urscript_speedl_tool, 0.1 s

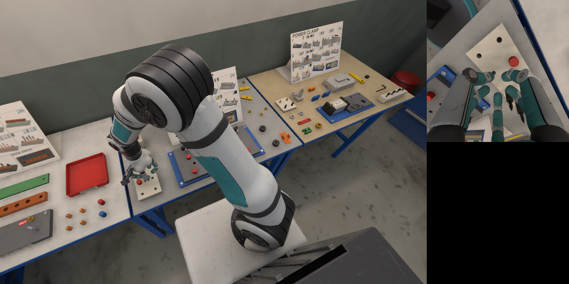R -288 742 354, 1 100 1, -41 0 91, 33, tips 0 -25 147, 23 -8 147, 14 20 146, -14 20 147, -23 -7 147. Base. Head -23 55. Camera 825, 0 82 57, 100 0 0

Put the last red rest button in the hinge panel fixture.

speedl(in_tool([0.119, -0.017, 0.025, 0.00, 0.00, 0.00]), a=5)
rq_move(202)
set_thumb([0.000, 0.000, 0.000])
set_index([0.000, 0.000, 0.000])
set_middle([0.000, 0.000, 0.000])
set_ring([0.000, 0.000, 0.000])
set_little([0.000, 0.000, 0.000])
set_base([0.000, 0.000, 0.00])
set_head([0.00, 0.00])
